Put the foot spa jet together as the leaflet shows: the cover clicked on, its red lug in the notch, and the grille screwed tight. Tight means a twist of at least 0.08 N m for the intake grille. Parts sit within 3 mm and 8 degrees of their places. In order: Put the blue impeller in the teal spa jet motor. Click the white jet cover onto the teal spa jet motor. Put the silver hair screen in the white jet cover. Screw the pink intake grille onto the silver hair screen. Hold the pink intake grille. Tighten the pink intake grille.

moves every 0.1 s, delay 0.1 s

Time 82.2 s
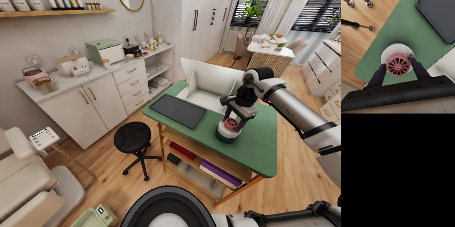C544 R570604339499600500466500594067e588562251

hold
R500500500500500500460
R500500500500500500490
R500500500500503500490
R500500500500518500490
R500501500500536500500
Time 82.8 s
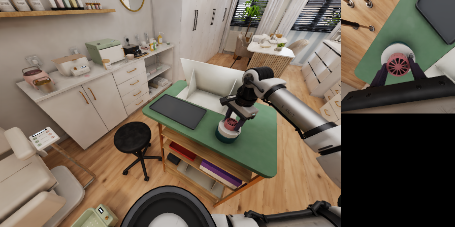C544 R570604339499600500467500594056e588562251

R500501500500549500500
R500502500500555500500
R500502500500558500500
R500502500500559500500
R500503500500559500500
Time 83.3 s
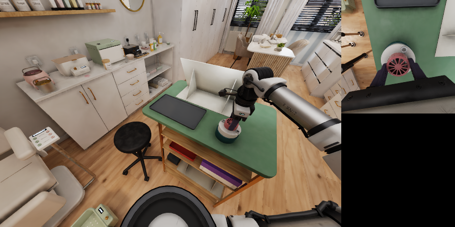C544 R570604339499600500547500588056e586556250

R500503500500559500500
R500503500500559500500
R500503500500559500500e498494499
R500503500500559500500e499498499
R500503500500559500500e501503500
